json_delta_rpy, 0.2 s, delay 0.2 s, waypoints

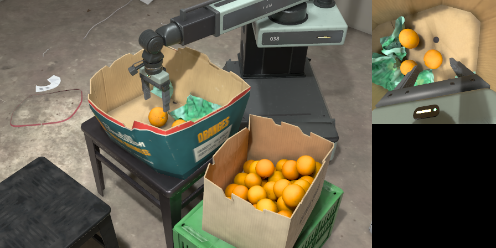R 405 -529 526, 0 -1 -100, -71 -70 0, 94. Camera 1711 -391 1563, -75 -2 -66, 0 100 -3

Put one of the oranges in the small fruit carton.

{"arm": {"position": {"x": -0.2, "y": -0.1, "z": -22.5}, "rotation": {"roll": 0.0, "pitch": 0.1, "yaw": 0.0}}}
